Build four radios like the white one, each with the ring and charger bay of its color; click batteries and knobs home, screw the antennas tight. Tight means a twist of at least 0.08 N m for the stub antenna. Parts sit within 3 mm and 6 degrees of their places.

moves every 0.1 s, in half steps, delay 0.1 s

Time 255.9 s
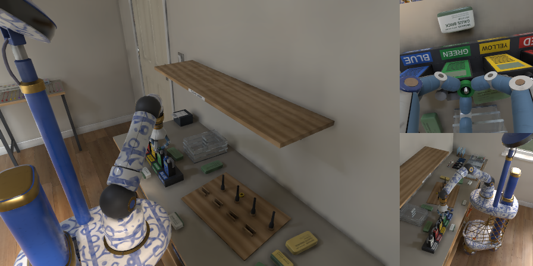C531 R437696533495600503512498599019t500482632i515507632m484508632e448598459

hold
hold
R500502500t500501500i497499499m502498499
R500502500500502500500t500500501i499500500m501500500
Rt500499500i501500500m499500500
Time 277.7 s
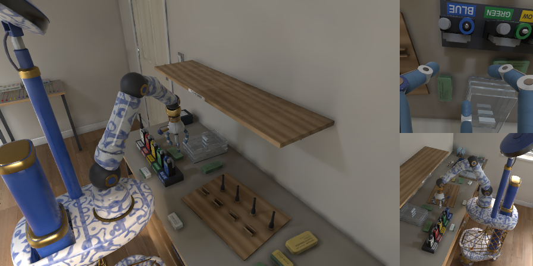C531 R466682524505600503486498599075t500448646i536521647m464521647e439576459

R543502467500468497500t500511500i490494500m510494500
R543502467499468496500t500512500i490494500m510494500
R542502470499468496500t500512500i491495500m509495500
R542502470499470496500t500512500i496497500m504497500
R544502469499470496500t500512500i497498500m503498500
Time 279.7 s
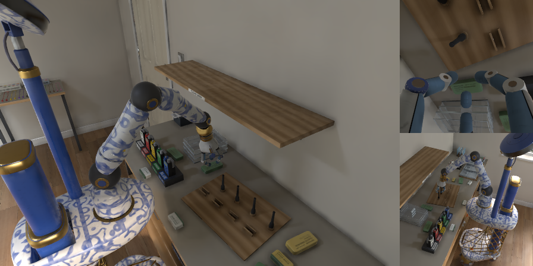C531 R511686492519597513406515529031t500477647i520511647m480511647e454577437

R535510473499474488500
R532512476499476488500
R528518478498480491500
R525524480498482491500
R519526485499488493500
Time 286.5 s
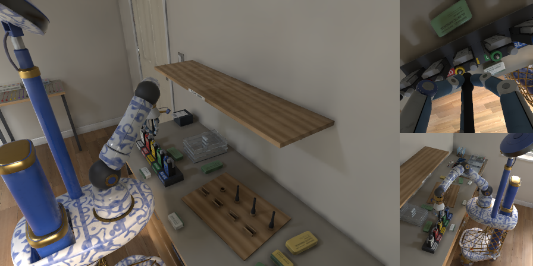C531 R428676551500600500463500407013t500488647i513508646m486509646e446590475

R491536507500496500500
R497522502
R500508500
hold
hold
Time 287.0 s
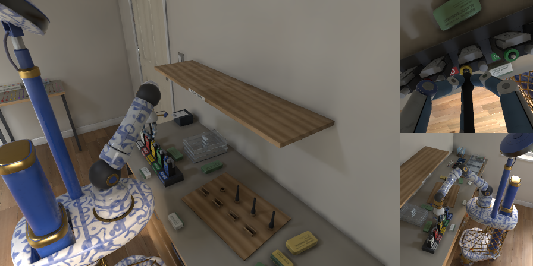C531 R425682553500600500467500406013t500488647i513508646m486509646e446593479

R501500502501500502500
R502504503498500504500
R502508503496500505500
R502510503m516489490
R500510500
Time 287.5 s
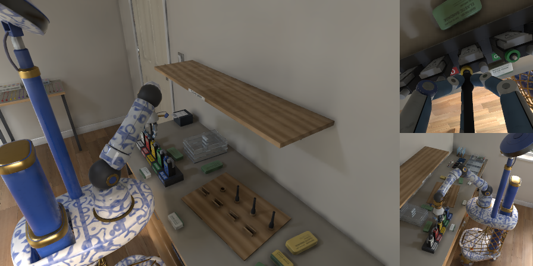C531 R426683553498600498467498406013t500488647i513508646m486509646e447595480

R500510500
R500510500
R500508500
R500506500
R500504500
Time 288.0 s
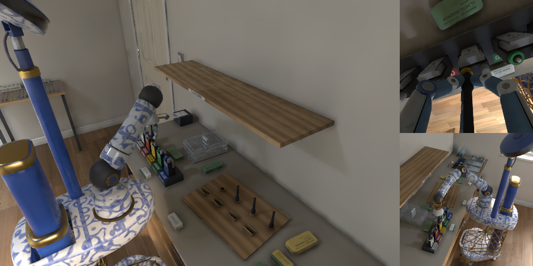C531 R426686553498600498467497406013t500488647i513508646m486508646e447596481

R500500500
hold
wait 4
R500500497500550500500
R502500496500600500500
R502500496500622500500
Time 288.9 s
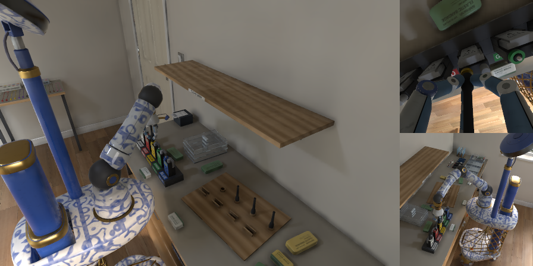C531 R426686553497600499456498410013t500488647i513508646m486508646e446595480

R502500496500622500500
R502500496500622500500
R499500496500622500500
R498500497498622501500
R498500497498624501500
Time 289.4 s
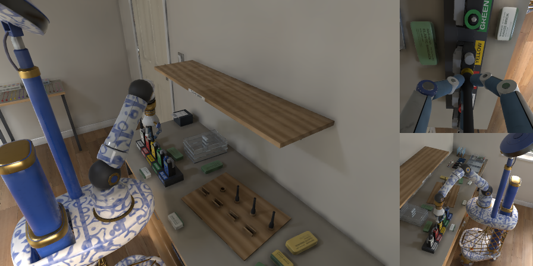C531 R426686552498600502400498499013t500488647i513508646m486508646e438589479

R499500498500624500500
R498500497500622500500
R497500500500622500500
R497500500500622500500
R496500501500622500500
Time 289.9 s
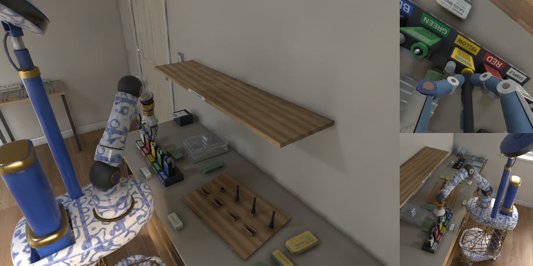C531 R425686552500600503455497589013t500488647i513508646m486509646e428585479

R497500502500624500500
R498500501500624500500
R498500501500624500500
R500500503500622500500
R501500504500622500500
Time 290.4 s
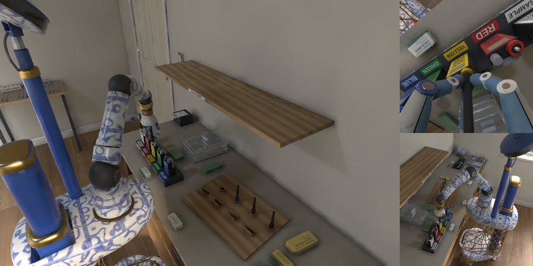C531 R424686552502600501561498579013t500488647i513508646m486509646e418584481

R501500504502622499500
R502500503500624497500
R501500502500624500500
R502500503500624500500
R504500502500622500500
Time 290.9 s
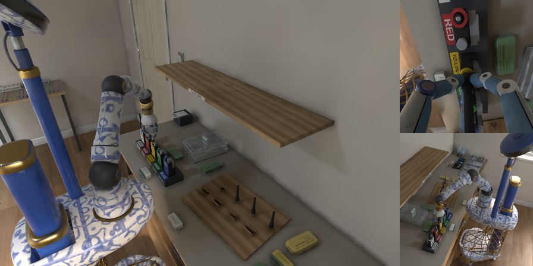C531 R424686553502600498598498480013t500488647i513508646m486509646e411586484

R503500500500622500500i484491490m516488490
R504500499502622499500
R504500499502622499500
R504500499500622500500
R505502496499618498500e462512509
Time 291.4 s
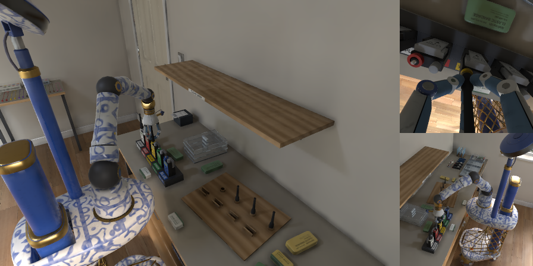C531 R425686554499600498526498403013t500488647i513508646m486508646e405588485

R505502496499596498500e433526514
R502502496499570498500e403548522
R502502496500554500500e385576531
R505504496500552500500e377616540
R500500500500542497500e393638542
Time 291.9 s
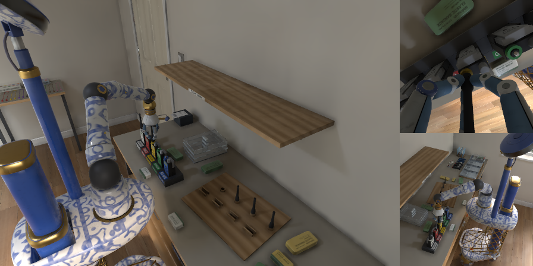C531 R426687553497600499449497414013t500488647i512508646m486508646e386597490

R497500502500522497500e438596525
R498500501
hold
hold
hold
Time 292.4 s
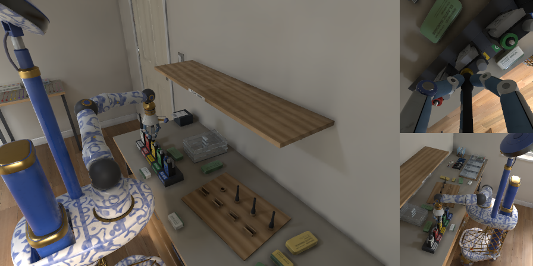C531 R426687553498600500433498426013t500488647i512508646m486508646e371615495

R500500500500502500500t499508496i491495495m510493494e498510504
Rt500501499i498499499m502499499e494518505
R496498498500498500500t500499500i501500500m499500500
R495498496500486497500t500499500i501501500m499501500
R493498498500448497500t500498500i501501500m499501500
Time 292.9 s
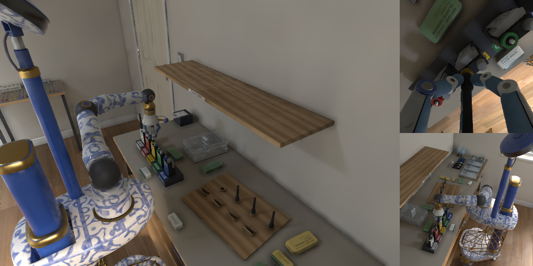C531 R425687553498600500433498426016t500486647i514508646m485509647e370618495

R494498499500408497500t500498500i502501500m498501500e498482491
R497498500500386497500t500492499i505502500m495503499
R499498498500378500500t500492499i504502500m496503500
R500498500500376500500t500495499m498501500e514472492
R503498500500378500500t500499500m501500500
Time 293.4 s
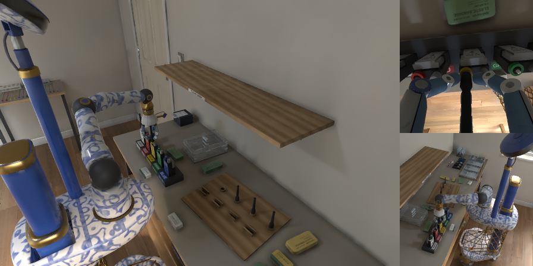C531 R424686553500600500505500400027t500479647i518510646m480511646e371612493

R500500500500378500500e515474493
R500500500500378500500
R502500499500376500500
R502498499500376500500e521472491
R502498499500378500500
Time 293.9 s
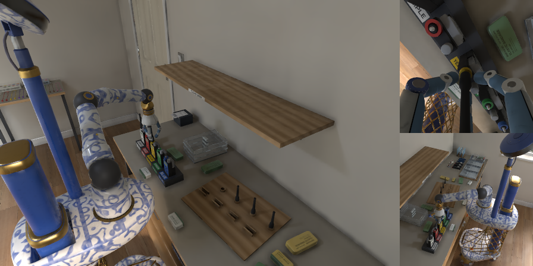C531 R425686553500600500592500460028t500478646i519511646m481511646e376604491

R500500500499378498500
R500500500499376498500e527474492
R500498500500376500500
R500498500498378501500e528478494
R502498499498378501500
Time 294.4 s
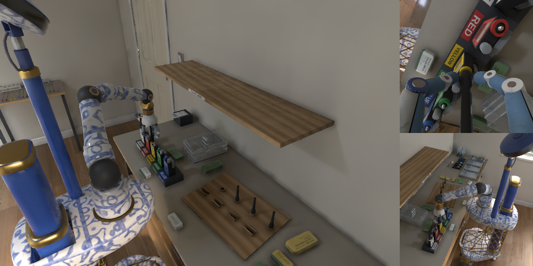C531 R425686553500600500576500565028t500478646i519511646m481511646e382597488

R500500500500378500500
R500500500500378500500e529480492
R502500499500376500500
R500500500500376500500
R500500500500378500500e529486495
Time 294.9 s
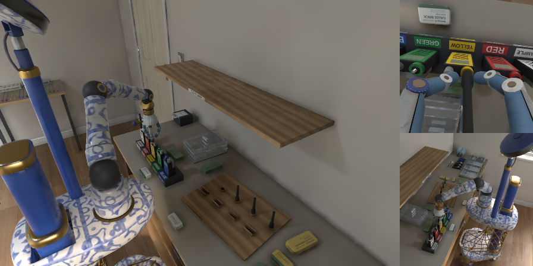C531 R425686553500600500475500597028t500478646i519511646m481511646e391592486

R500498500499378498500
R500500500499378498500
R502498499500378500500e531488494
R502500499498378501500
R499500498500376500500
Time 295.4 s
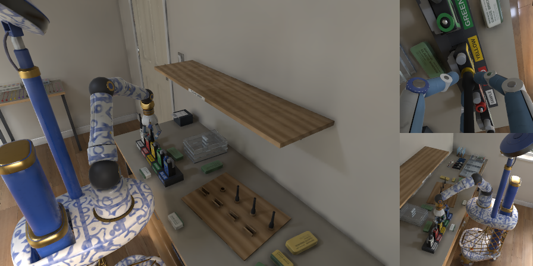C531 R425686553500600500402500521028t500478646i519511646m481511646e399588485

R500500500500376500500e531490494
R500498500500378500500
R500500500500378500500
R502500499500386500500
R502500499500426500500e532496496
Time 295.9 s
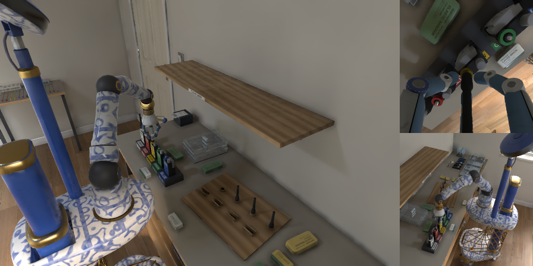C531 R425686553500600500438500421028t500478646i519511646m481511646e407586483

hold
hold
R497498500500500500500
Rt500503500i498499500m502499500
R500500500t500505500i497498500m504498500
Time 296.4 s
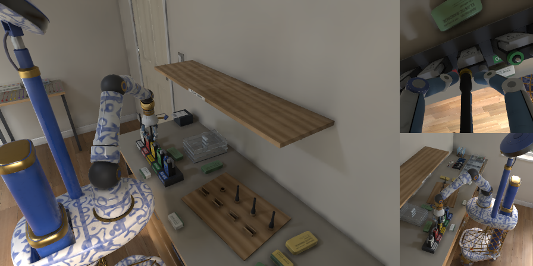C531 R425686553500600500467500406028t500478646i519511646m481511646e411585483

Ri497498500
Rt500505500i496498500m504498500
Rt500505500i496498500m504497500
Rt500505500i496498500m500499500
Rt500499500i496498500m499500500
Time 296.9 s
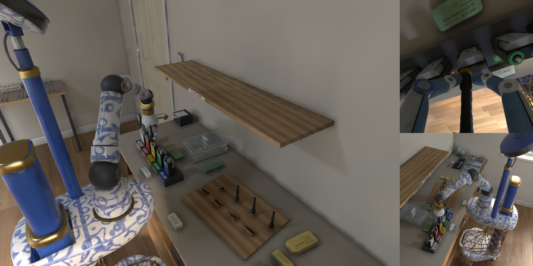C531 R425686553500600500467500406018t500484647i514508646m485509647e411585483

Ri496498500
Rt500504498i498498499m505497498
Rt500509497i494496496m510494496
R500500500500508500500t500511496i492495494m512493494
R500500500500550500500i491495495e504500499
R500500500500594500500m510493495
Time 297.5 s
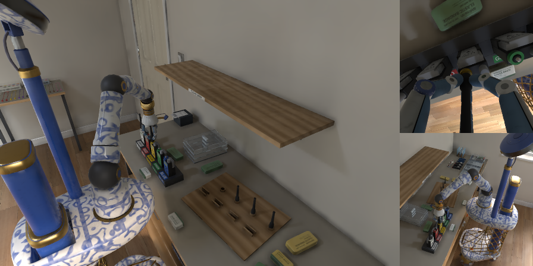C531 R425686553500600500465500406014t500486647i511507646m485509647e411585483

R500498500500618500500i490495495m510492495
R499500498500622500500t500510496i489494494m511491494
R499500498500624500500t500511495i487494493m513490493e466506506
R500500500500624500500m513490492
R498500501500622500500i487494492
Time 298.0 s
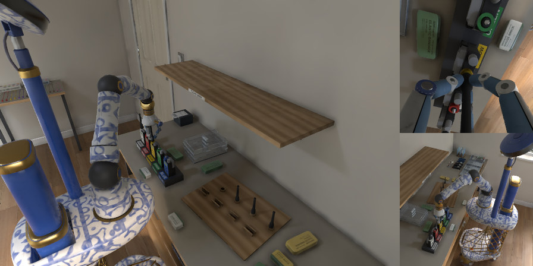C531 R425686553500600500403500478013t500487647i512507646m486510647e407586483

R500500500500622500500e466508506
R500500500500624500500t500511494
R500500500500624500500
R500500500500622500500e468514507
R500500500500622500500
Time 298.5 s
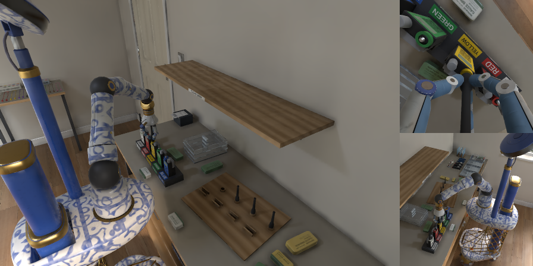C531 R425686553500600500437500578013t500487646i511507646m486510646e399588485

R500500500500622500500
R502500499500624500500e468516507
R502500499502624499500i487495493m513489492
R500500500502622499500
R500500500500622500500e467522510
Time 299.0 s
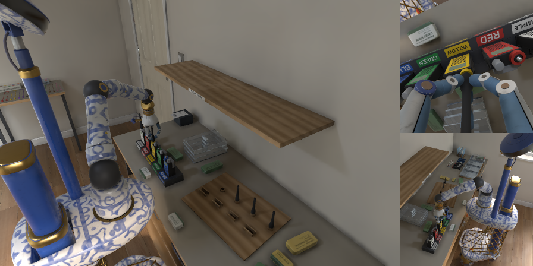C531 R425686553500600500542500591013t500487646i511507645m486510646e390592487

R501500502500622500500
R500502500500622500500
R502502499500624500500e468528507
R502500499502624499500
R497502500502622499500
